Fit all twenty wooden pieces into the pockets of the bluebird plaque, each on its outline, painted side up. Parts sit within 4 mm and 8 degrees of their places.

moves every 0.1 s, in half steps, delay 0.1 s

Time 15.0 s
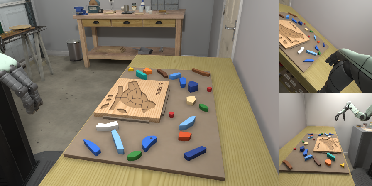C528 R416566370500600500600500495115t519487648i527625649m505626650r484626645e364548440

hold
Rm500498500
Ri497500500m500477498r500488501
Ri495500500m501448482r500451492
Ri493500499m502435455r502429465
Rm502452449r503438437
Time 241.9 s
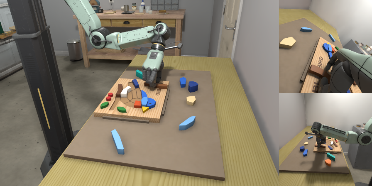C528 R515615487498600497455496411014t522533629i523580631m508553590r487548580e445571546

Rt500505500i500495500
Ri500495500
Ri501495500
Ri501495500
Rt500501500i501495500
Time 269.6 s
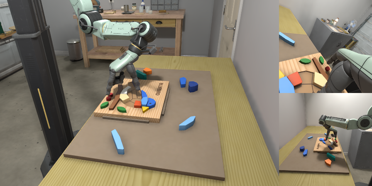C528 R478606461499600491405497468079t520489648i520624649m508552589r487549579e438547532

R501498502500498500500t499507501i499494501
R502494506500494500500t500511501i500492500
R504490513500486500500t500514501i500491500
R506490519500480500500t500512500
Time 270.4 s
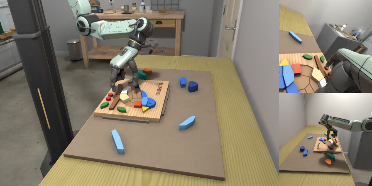C528 R480604468501600492417496444049t520510649i520605650m508552589r487549579e431552541

R511500534502464499500t500503500i500489500
R510500532502464499500t500502500i500496500
R510500532500464500500t500502500i500496500
R513500534500464500500t500503500
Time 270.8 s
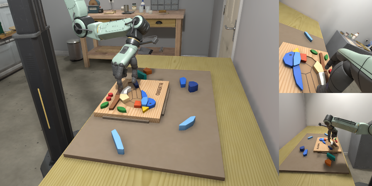C528 R483604475503600493436497424037t520517649i520594650m508552589r487549579e422556549

R512500532500464500500t500502500i500496500
R510502532500464500500t501510499i501488498m500500498r500500498
R510502532500464500500t500499500i500499500m500500501r500500501
R511500534500462500500t500499500i500503500m500500501r500500501
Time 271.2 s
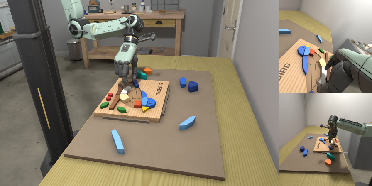C528 R486604483504600494460496409027t520523648i520587649m508552588r487549579e414558554

R510500532500462500500i499506501
R510500532500464500500t500499500
R511500534503464501500
R510500532503464501500
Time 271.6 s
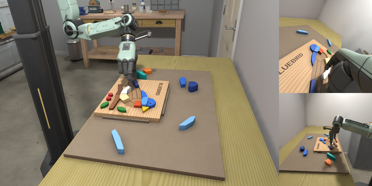C528 R488604490504600495487496401033t520520649i519592650m508552590r487549580e406559558

R512500532500464500500
R510500532500464500500
R510500532500464500500
R512500532500464500500
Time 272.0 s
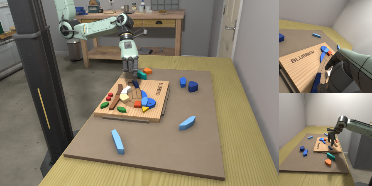C528 R491604497504600497516496401033t520520649i519592650m508552590r487549580e399559561

R510500532500464500500
R510500532500464500500
R511502534502464499500
R513500534502464499500
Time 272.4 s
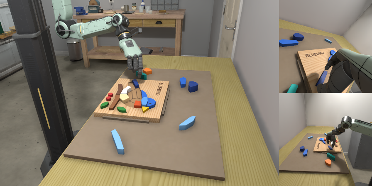C528 R493604505504600498543496410033t520520649i519592650m508552590r487549580e394559564

R510500532500464500500
R510500532500464500500
R512500532500464500500
R512500532500464500500
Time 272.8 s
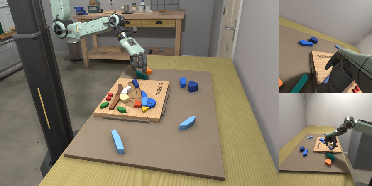C528 R496604512504600499566496425033t520520649i519592650m508552590r487549580e391559565

R510500532502464499500
R510500532502464499500
R510500532500464500500
R512500532500462500500
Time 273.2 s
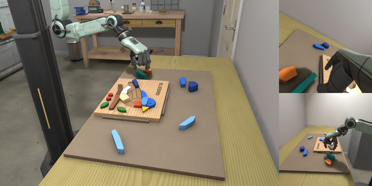C528 R498604520504600500585496447033t520520649i519592650m508552590r487549580e389559566

R512500532500464500500
R512498532500464500500
R513500534500464500500
R510500532502464499500
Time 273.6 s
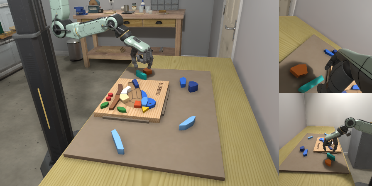C528 R501604527504600500596496473033t520520649i519592650m508552590r487549580e391559565

R510500532502464499500
R510500532500464500500
R513500534500462500500
R513500534500462500500
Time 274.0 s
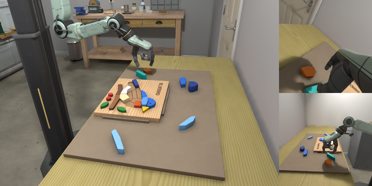C528 R503604535504600500600496501033t520520649i519592650m508552590r487549580e394559564

R510500532500466500500
R509500529502468499500
R508502525502472499500
R507504521500478500500
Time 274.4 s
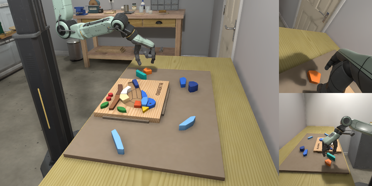C528 R506604541504600501596496527033t520520649i519592650m508552590r487549580e398559562

R506504513500484500500
hold
hold
R498500501
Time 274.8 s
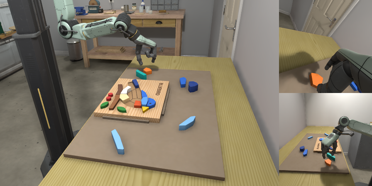C528 R507604544504600501593496536033t520520649i519592650m508552590r487549580e400559561

hold
hold
R501508504500498500500
R502518506500494500500
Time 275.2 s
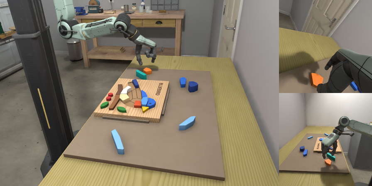C528 R507605544504600501593496536033t520520649i519592650m508552590r487549580e400559561

R503520503
R503516501500498500500
R501510502
hold
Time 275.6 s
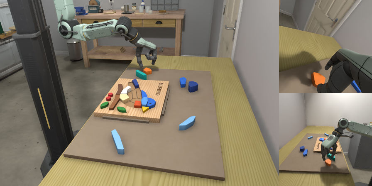C528 R507609545503600502592496539033t520520649i519592650m508552590r487549580e400559561

hold
hold
R500510500
R499522498
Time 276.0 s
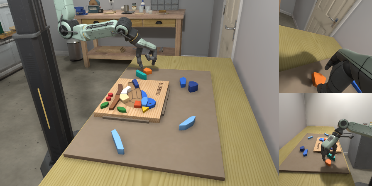C528 R507610545504600502592496539033t520520649i519592650m508552590r487549580e400559561

R500528500
R500528500
R500524500
R500514500
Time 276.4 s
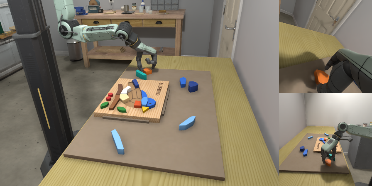C528 R507616545503600502592496539033t520520649i519592650m508552590r487549580e400559561

R500506500
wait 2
Rt500502500i500497500
Rt500505500i500494500
Rt500505500
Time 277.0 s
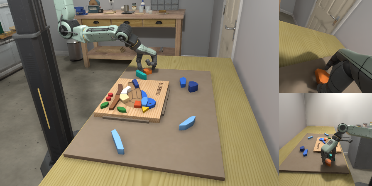C528 R507616545504600502592496539030t520522649i520590650m508552590r487549580e400559561

Rt499504500i500494500
Rt500504500i501494500
Ri501494500
Rt500504500i501494500
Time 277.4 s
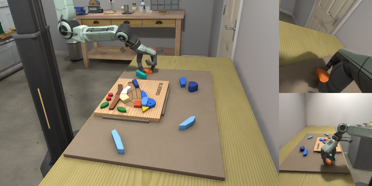C528 R507616545504600502592496539023t519526649i520584651m508552590r487549580e400559561

Rt500502500i500496499m500500499r500500499
Rt500506499i500493498m500500497r500500497
Rt501510498i501490497m500499496r500500496
Rm500500496
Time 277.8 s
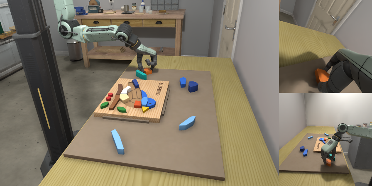C528 R507616545504600502592496539022t519526649i520582650m508552587r487549577e400559561

Rt501512498i501490498m500500496r500500497
Rm500500496r500500497
Rm500500496r500500497
Rt501511498m500500496r500500497
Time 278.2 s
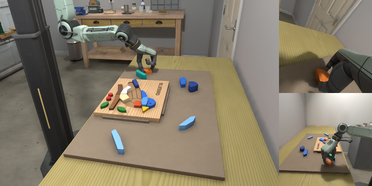C528 R507616545504600502592496539021t520527649i520582650m508552582r487549574e400559561

R500498500i502489498m500500496r500501497
R500492500
R500482500m500501497r500501497
R499468498500502500500
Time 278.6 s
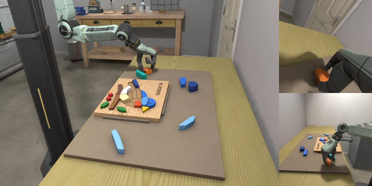C528 R507614545504600502592496539021t520527649i520582650m508552578r487550571e400559561

R499456496500504500500m500501498r500501497
R496448489500510500500
R494448481500516500500
R493468473500524500500
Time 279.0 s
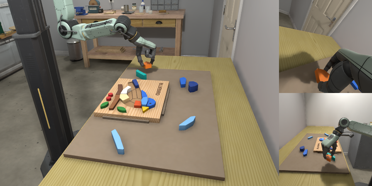C528 R506604542504600501595496532022t520527649i520582650m508553576r487551568e399559562

R493490466500530500500
R492500463501532502500
R491500459500534500500
R490500457498536501500
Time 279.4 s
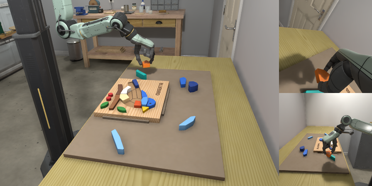C528 R505602534504600501600496508022t520527649i520582650m508553576r487551568e396559563

R489502459498536501500
R491500459500536500500
R491500459500538500500
R491500459498538501500
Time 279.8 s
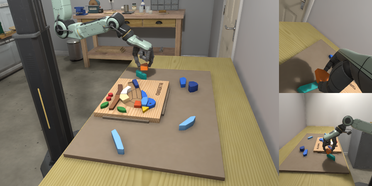C528 R502602524504600500598496479022t520527649i520582650m508553576r487551568e394559564

R489500459498536501500
R489500459498536501500
R491500459498536501500
R491500459498536501500
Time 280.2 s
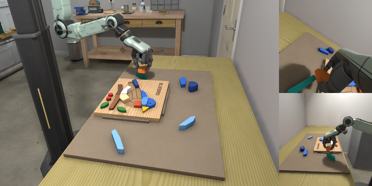C528 R500602515504600499588496453022t520527649i520582650m508553576r487551568e394559564

R491500459498536501500
R491500459498536501500
R491500459500536500500
R490500457500536500500
